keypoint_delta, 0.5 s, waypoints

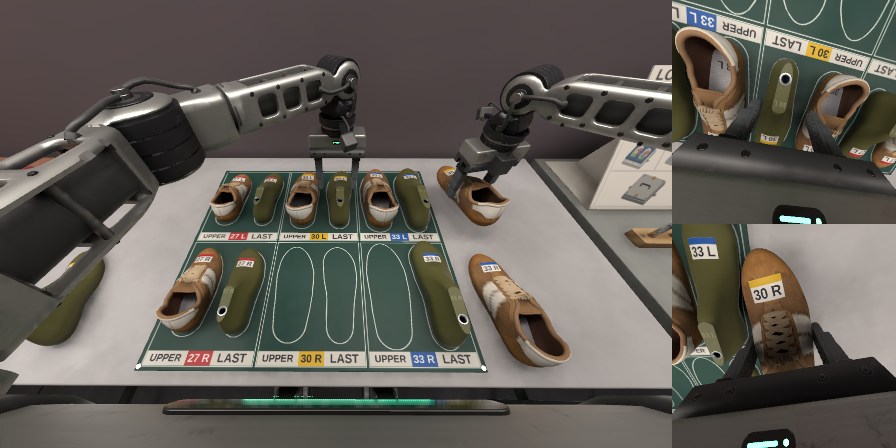R 302 360 375, 0 100 0, 98 0 20, 71. L 2 359 396, 0 99 -16, -100 0 0, 65. Base. Head 0 53. Camera 447, 0 80 61, 100 0 0

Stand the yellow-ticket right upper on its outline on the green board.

R410472454505500504498499494 L396475445497500501506500510 B500500500
